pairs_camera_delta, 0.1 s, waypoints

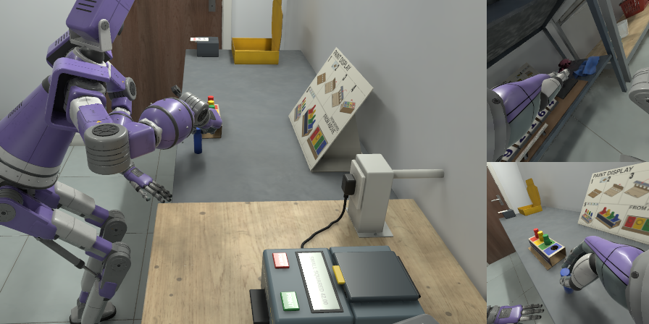R -139 -100 1516, -41 42 81, 80 -26 54, 14, tips 15 32 124, 24 62 126, 6 62 125, -10 40 63. L -364 154 1829, 16 91 37, -88 -4 47, 29, tips 56 -104 74, 27 -143 97, 4 -153 102, -18 -145 98. Base. Camera 1566, 3 -88 -47

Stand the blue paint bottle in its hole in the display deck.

R: position x=+0 y=+0 z=+0 rotation rx=-0.1 ry=+0.8 rz=+0.4 grip=-14 thumb thumb_x=+1 thumb_y=+12 thumb_z=-3 index index_x=-1 index_y=-6 index_z=-2 middle middle_x=+0 middle_y=-6 middle_z=-2 ring ring_x=+0 ring_y=+0 ring_z=-4 | L: position x=+1 y=-1 z=-1 grip=+1 thumb thumb_x=+0 thumb_y=+0 thumb_z=+0 index index_x=+0 index_y=+0 index_z=+0 middle middle_x=+0 middle_y=+0 middle_z=+0 ring ring_x=+0 ring_y=+0 ring_z=+0 | base forward=+0 left=+0 turn_left=+0.0
